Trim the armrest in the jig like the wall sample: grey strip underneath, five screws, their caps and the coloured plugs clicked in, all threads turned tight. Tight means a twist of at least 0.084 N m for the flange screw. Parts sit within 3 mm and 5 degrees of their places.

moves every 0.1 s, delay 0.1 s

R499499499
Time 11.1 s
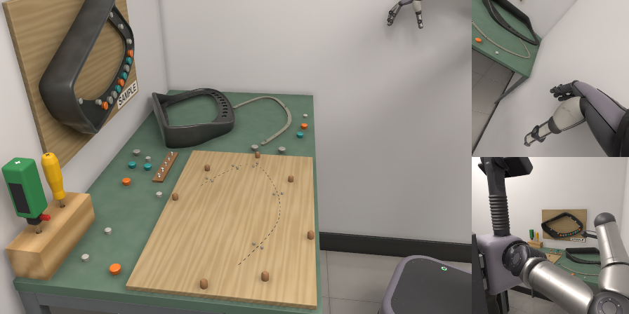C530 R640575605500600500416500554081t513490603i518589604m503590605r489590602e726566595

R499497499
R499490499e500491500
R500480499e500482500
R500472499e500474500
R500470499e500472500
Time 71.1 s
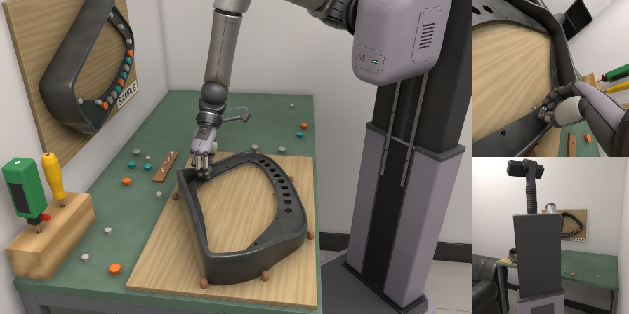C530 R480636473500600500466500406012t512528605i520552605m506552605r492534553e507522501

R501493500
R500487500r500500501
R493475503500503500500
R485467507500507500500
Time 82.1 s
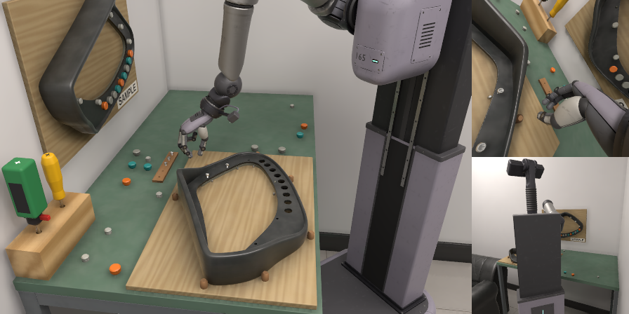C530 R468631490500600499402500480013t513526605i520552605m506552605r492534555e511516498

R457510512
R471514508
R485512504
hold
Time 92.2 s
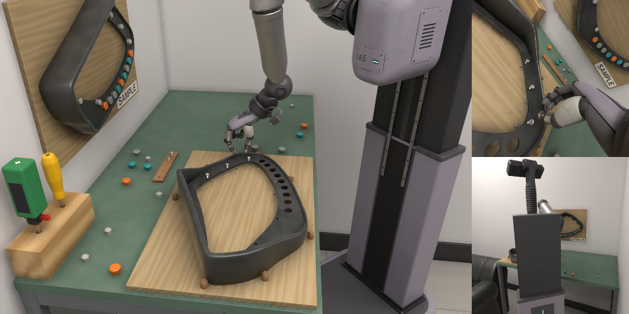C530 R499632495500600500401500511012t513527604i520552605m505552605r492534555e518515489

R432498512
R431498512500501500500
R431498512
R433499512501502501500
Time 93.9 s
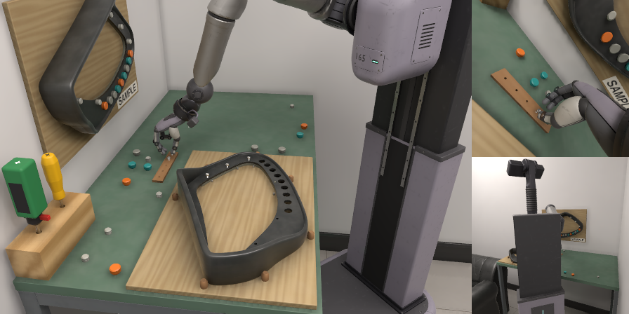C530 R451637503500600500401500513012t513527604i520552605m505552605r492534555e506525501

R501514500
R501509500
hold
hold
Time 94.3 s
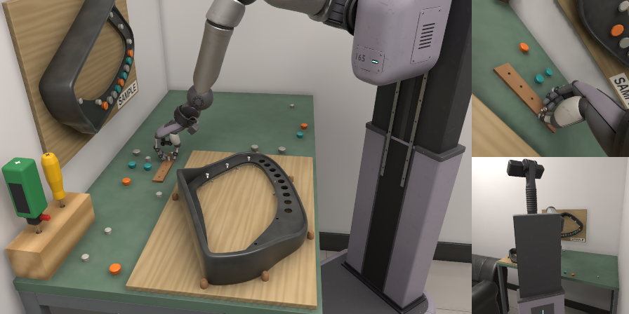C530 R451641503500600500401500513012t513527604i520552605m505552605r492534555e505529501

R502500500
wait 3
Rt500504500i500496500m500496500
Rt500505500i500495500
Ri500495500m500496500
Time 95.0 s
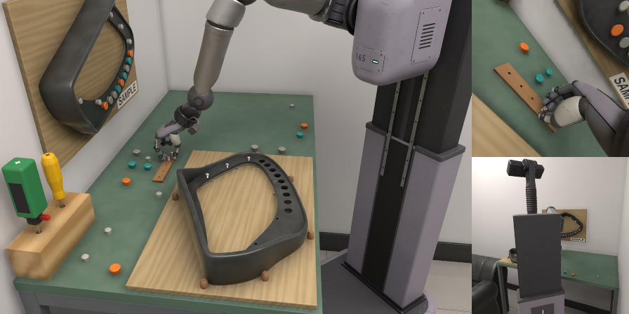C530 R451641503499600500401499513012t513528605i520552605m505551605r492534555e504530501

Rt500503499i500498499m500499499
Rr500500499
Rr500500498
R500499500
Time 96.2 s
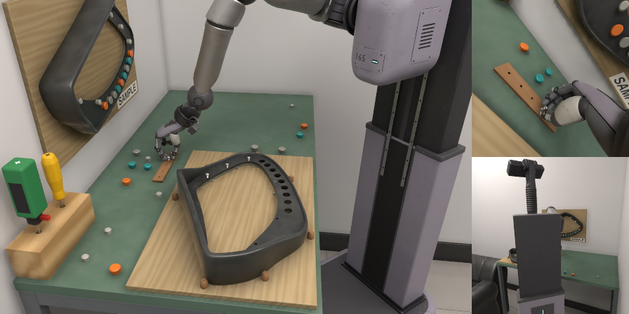C530 R451641503500600500401500513005t513531604i520549605m505548604r492534553e505529501

R501490500
R502486498
R505483492500498500500
R510481484500495500500
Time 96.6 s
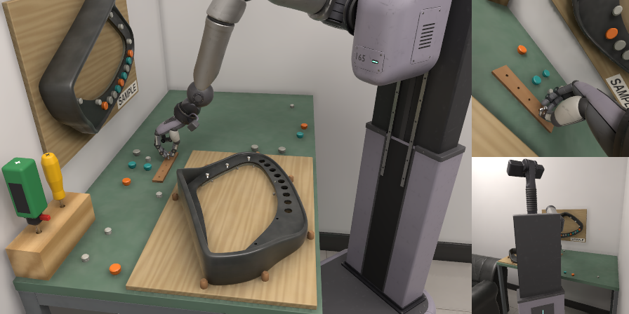C530 R451638503500600500401499513005t513531604i520549605m505548604r492534553e505527501

R516481474500489500500
R522481465500483500500
R526481459500479500500
R529481454500477500500
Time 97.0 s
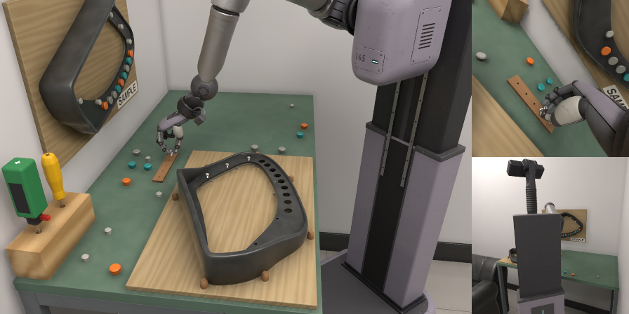C530 R456632496500600500400500503005t513531604i520549605m505548604r492534553e508520499

R530481453500476499500
R529481453500476499500
R527483457500479500500
R525486460499481500500
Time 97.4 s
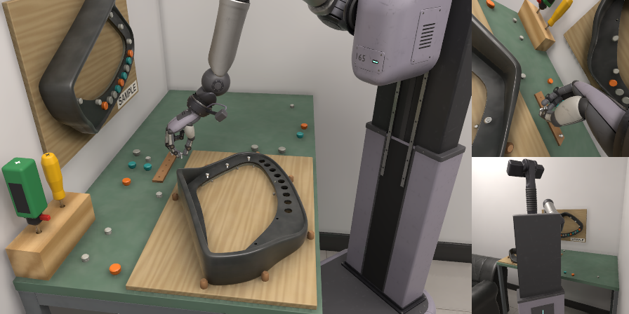C530 R465626481500600500403500476005t513531604i520549605m505548604r492534553e513513498

R524492462499483500500
R524497461500483500500
R525502459500481500500
R526504457500479500500
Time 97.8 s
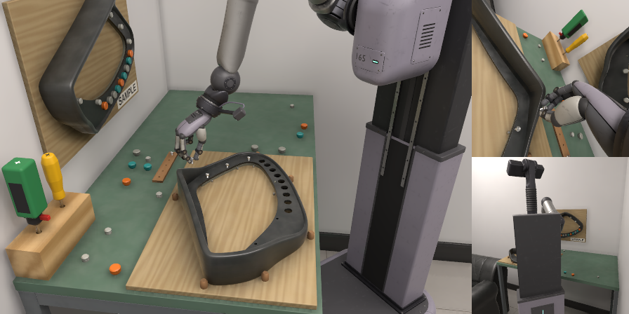C530 R473623467500600500410500456005t513531604i520549605m505548604r492534553e517511495

R528505455500478500500
R529505453500477500500
R530505452500477500500
R530505451499476500500
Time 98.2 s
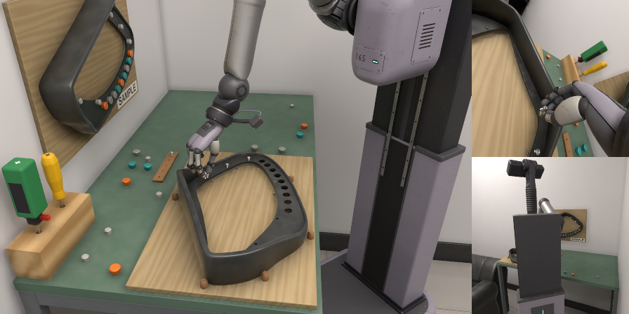C530 R482625453500600501424500435005t513531604i520549605m505548604r492534553e518513490

R530505451499476500500
R530505451499476499500
R530505452500477499500
R530505452500477500500
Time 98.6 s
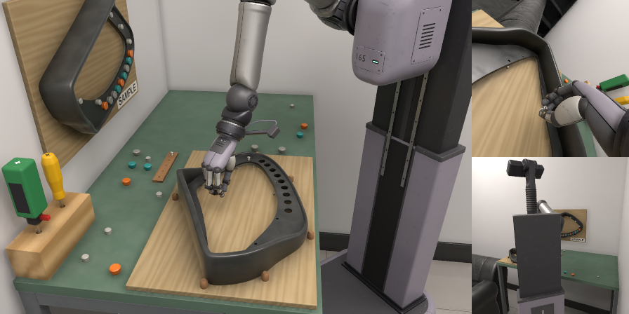C530 R492627436500600500445500417005t513531604i520549605m505548604r492534553e519517486

R530505452500477500500
R529505454500477500500
R525506460500479500500
R520507469499481500500
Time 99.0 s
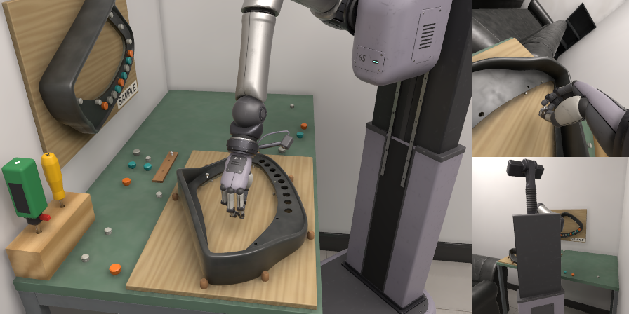C530 R502629420500600501469501405005t513531604i520549605m505548604r492534553e519523482

R515511477499488500500
R510513484499494500500
R507511490
hold
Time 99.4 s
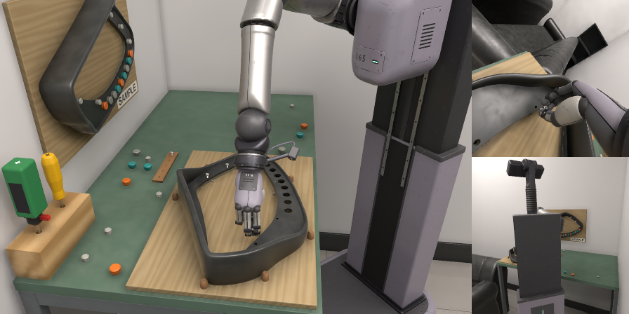C530 R508632411500600500486500401005t513531604i520549605m505548604r492534553e518531480

hold
hold
hold
hold
R501501501
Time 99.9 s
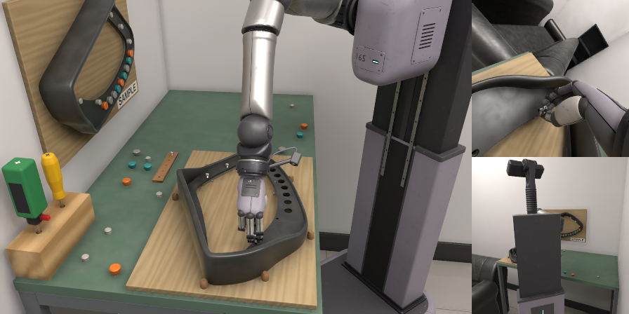C530 R509634409500600500486500401005t513531604i520549605m505548604r492534553e519532479

R501503501
R501504501
R501504501
hold
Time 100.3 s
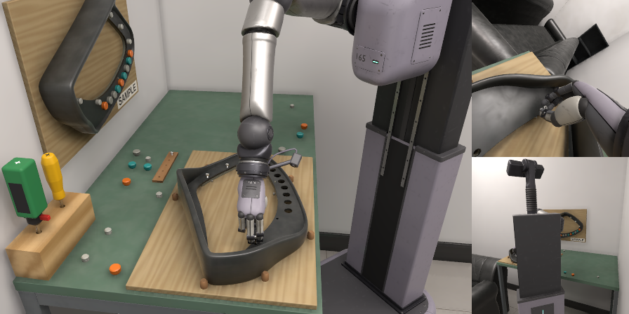C530 R509635410500600500486500401005t513531604i520549605m505548604r492534553e518533479

R501501500
hold
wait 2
R501501500
R501502500
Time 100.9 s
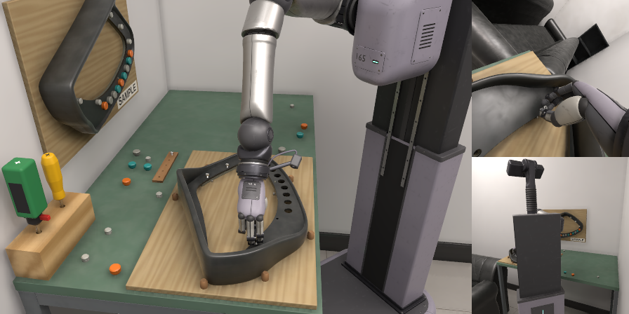C530 R509635410500600500486500401005t513531604i520549605m505548604r492534553e518534479

R501502500
hold
hold
hold
hold
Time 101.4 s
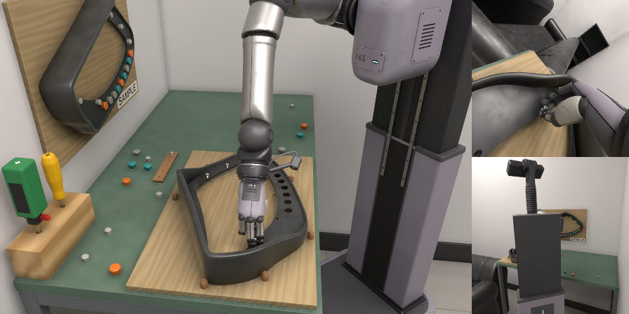C530 R509636410500600500486500401005t513531604i520549605m505548604r492534553e518534479

Rt500498501i500501501m500502501r500500501
Rt500496501i500503501m500503501r500500502
Rt500495501m500504501r500500503
Rr500500502
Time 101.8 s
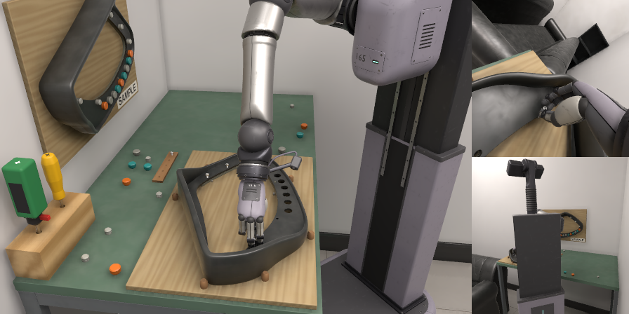C530 R509636410500600500486500401007t513530604i520550605m505550605r492534554e518534479

Rt500498500
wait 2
R500496502
R499490504
R494486513500501500500
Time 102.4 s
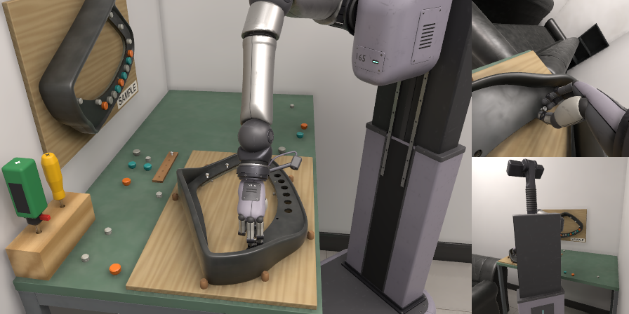C530 R509636410500600500486500401013t513527605i520552606m505553605r492534556e518534479

R485485528500504500500
R476486543500507500500
R471489554500508500500
R469491559500509500500
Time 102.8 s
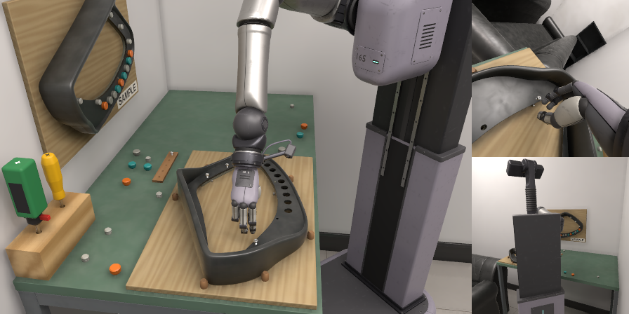C530 R505632417500600500482500402013t513527605i520552606m505553605r492534556e515528484

R468492561500509500500
R468492561500509500500
R468493561501509500500
R468493561501509500500
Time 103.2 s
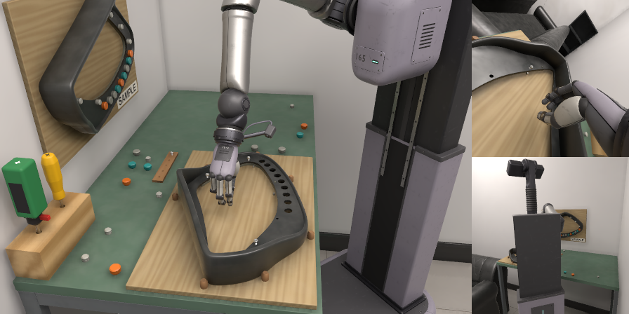C530 R493629437500600499472499404013t513527605i520552606m505553605r492534556e508522499

R467493561501509500500
R468493560500509500500
R468493559500509500500
R469496558500509500500
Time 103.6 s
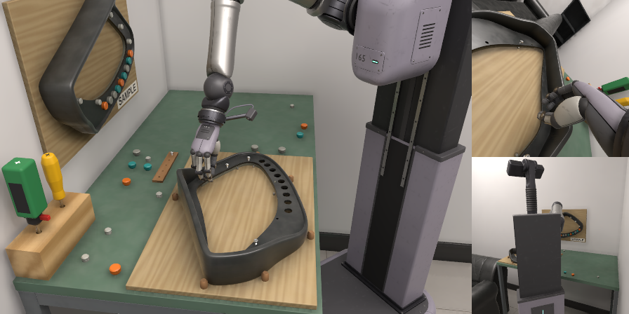C530 R482627458500600500462500407013t513527605i520552606m505553605r492534556e503520517

R470500557501508500500
R470504557501508500500
R469507558500509500500
R468508559500509500500
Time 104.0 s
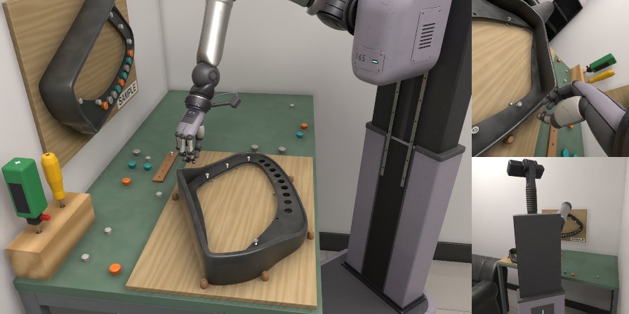C530 R471626477500600500453500412013t513527605i520552606m505553605r492534556e502522535

R468509560500509500500
R469510558501509500500
R471512555501509500500
R476515545501508500500
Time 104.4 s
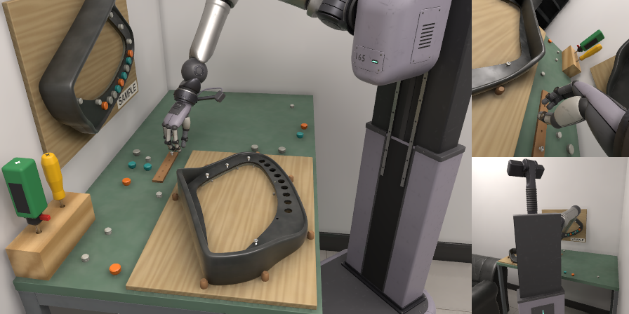C530 R460629497500600500444500417013t513527605i520552606m505553605r492534556e504530554

R483518532
R490517519500502501500
hold
hold
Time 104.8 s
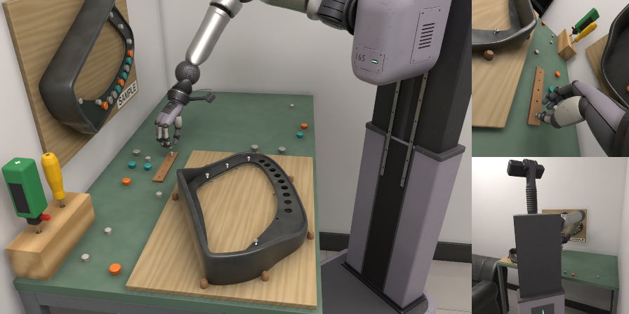C530 R453634509501600500439500421013t513527605i520552606m505553605r492534556e506538562

hold
hold
R501505499
R501510499
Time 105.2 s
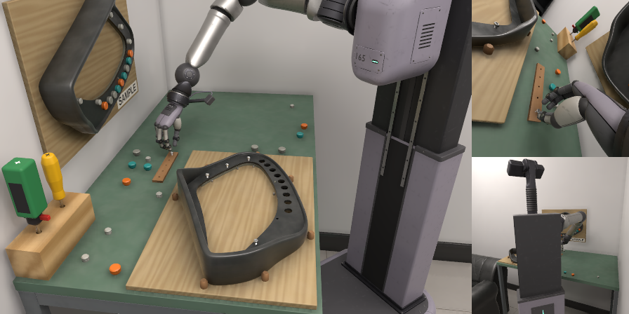C530 R452636510500600500439500421013t513527605i520552606m505553605r492534556e506540563

R501514500
R500514500
hold
R501504500
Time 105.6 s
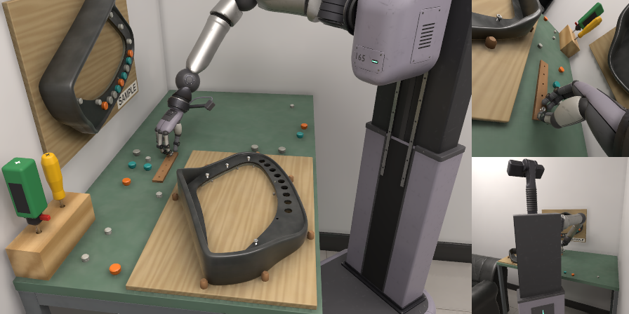C530 R452641511500600500439500421013t513527605i520552606m505553605r492534556e506543562

R501501499
hold
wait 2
R501500499t500505500i500495500m500495500
R502499500
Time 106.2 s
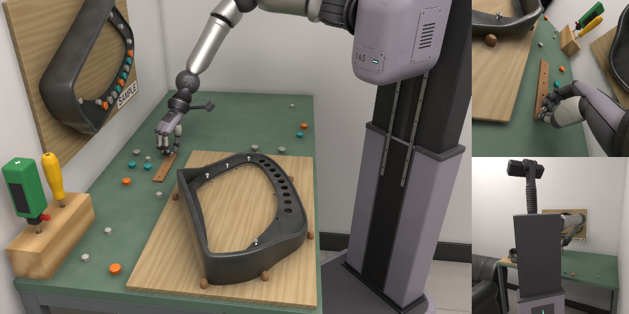C530 R452641511500600500439500421013t513526605i520552606m505552605r492534556e505544562

Rt500503500i500498500m500499500
Rt500505499i499497499m500499499r500500499
Rm500499499r500500498
Rt500502500i500499500m500497500r500499500
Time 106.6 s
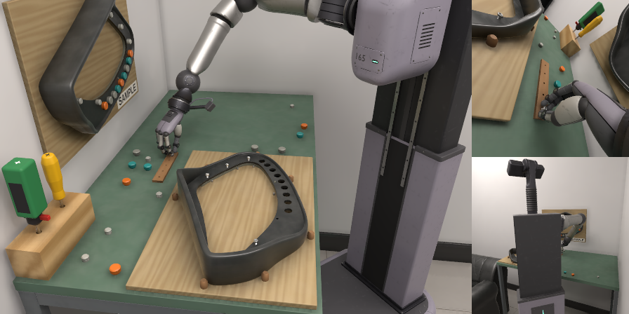C530 R452641511500600500439500421005t513531605i520548605m505549605r492534555e506544562

Rt500501500m501500500r500500501
Rt500502499i500499500m500500499r500501500
R501498499t500504499i500497499m500499499r500501499
R501496499t500503499r500500498
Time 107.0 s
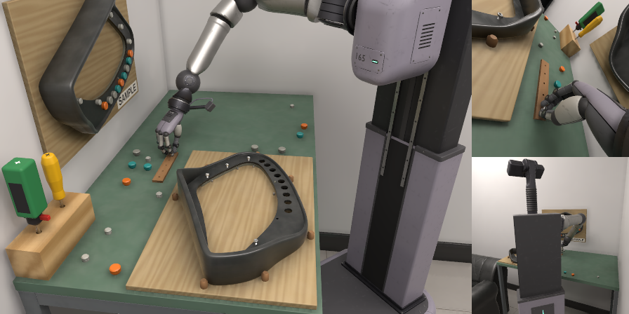C530 R452641511500600500439500421004t513532604i520547606m506549605r492534555e506544562

R500494499
R501493499i500499500
R501491499r500500499
R502487498
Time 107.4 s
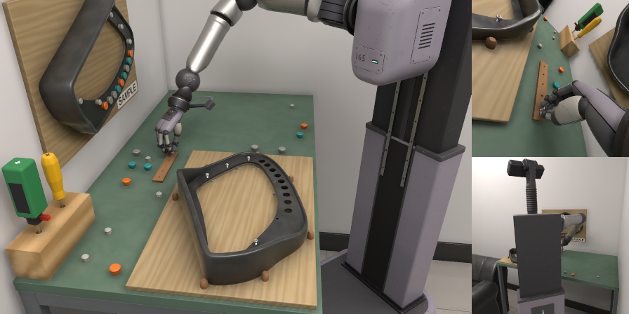C530 R452640511500600500439500421003t513532604i520546605m505549605r492534553e506543563

R508484492500499500500
R515482482500498500500
R525483469500496500500
R534484459500494500500
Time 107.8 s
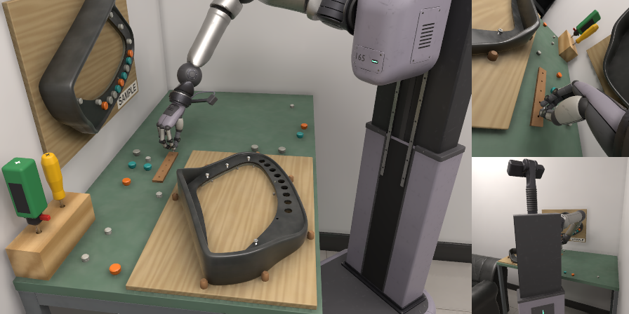C530 R455635507500600500440499420003t513532604i520546606m505549605r492534553e506538562

R540486453500492500500
R543487451501492500500
R544488450501492500500
R544489450500492499500
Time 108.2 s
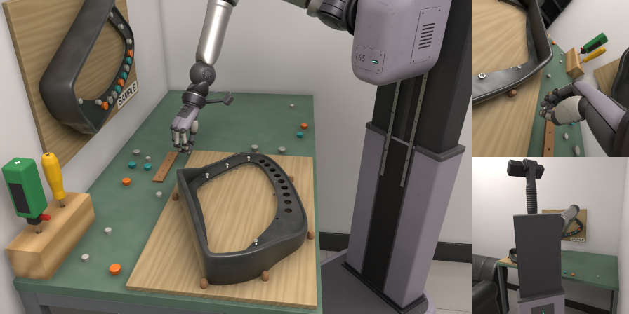C530 R468630492499600500447500415003t513532604i520546606m505549605r492534553e503527549

R544492449500491499500
R544495449500491500500
R544498449500491500500
R544501449500492500500
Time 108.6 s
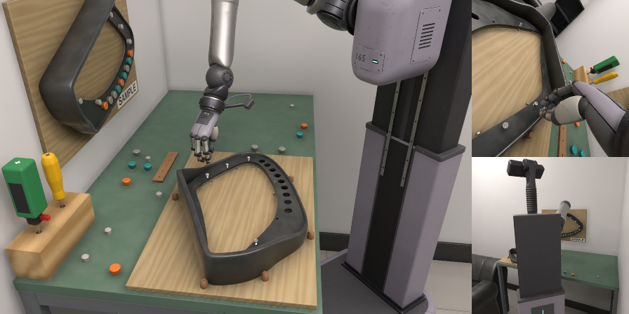C530 R483628475500600500456500410003t513532604i520546606m505549605r492534553e503519531

R544502448499492500500
R545502448500492500500
R544501448500492500500
R545502448500492500500
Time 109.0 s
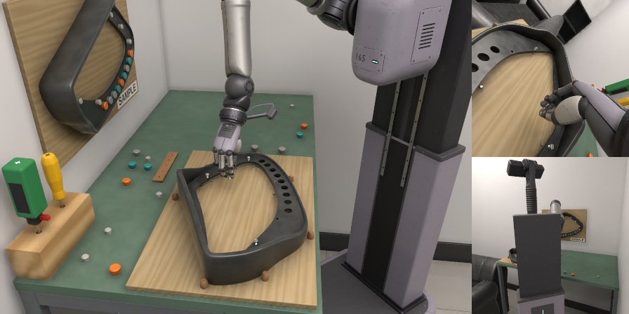C530 R497628458500600500464500407003t513532604i520546606m505549605r492534553e506516511

R544502449499492500500
R544502449499492500500
R541503453500491500500
R537506458500492500500
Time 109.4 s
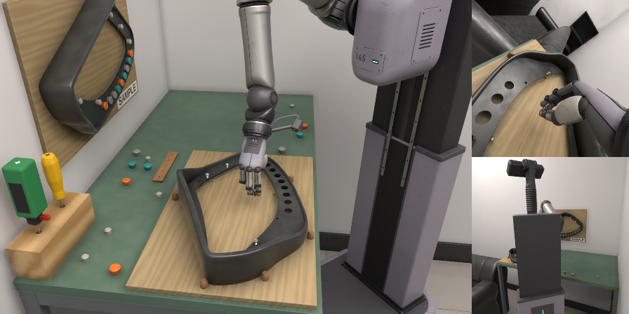C530 R512629441500600500473500404003t513532604i520546606m505549605r492534553e513517494

R528510469500494500500
R518513479
R510510489
hold
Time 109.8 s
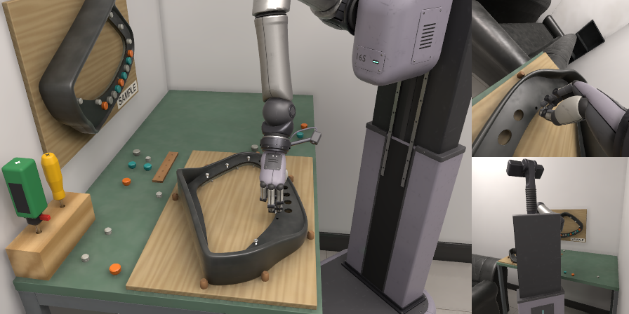C530 R521633430500600500479500402003t513532604i520546606m505549605r492534553e520520483

hold
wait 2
R500501500
R500503500
R500504500
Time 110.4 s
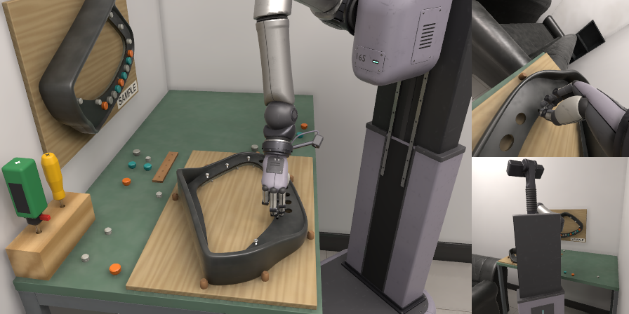C530 R521634430500600500479500402003t513532604i520546606m505549605r492534553e521521481

R501504500
hold
hold
hold
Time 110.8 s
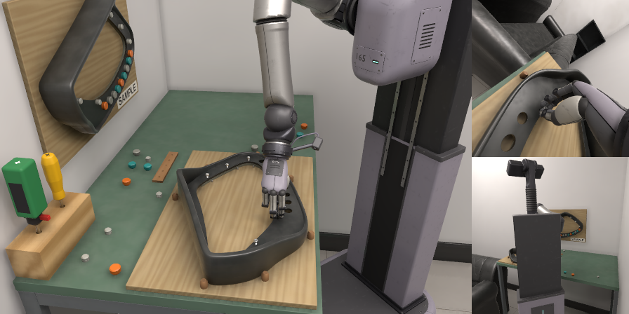C530 R521635430500600500479500402003t513532604i520546606m505549605r492534553e521523481

R501502500
R501503500
hold
hold
hold
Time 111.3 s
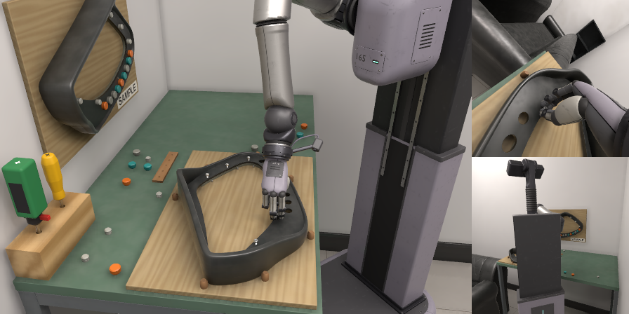C530 R521636430500600500479500402003t513532604i520546605m505549605r492534553e520524481

Rt501502500
Rt500501500m500499500
Rt500499500i500501500m500501500
Rt500498500i500503500m500503500
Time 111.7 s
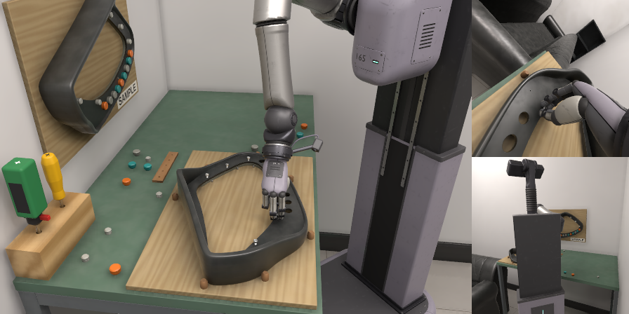C530 R521636430500600500479500402003t513532605i520546605m505549605r492534553e520524481

Rt500496500i500504500m500504500
Ri500504500m500504500
Rt500497500i500504500m500501500r500500501
Rt500498500r500500502
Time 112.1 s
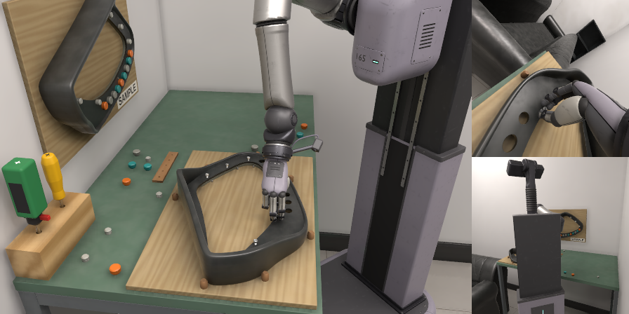C530 R521636430500600500479500402010t513529605i520549605m505552605r492534553e520524481

R500499500
R500496500r500500502
R500494500
hold
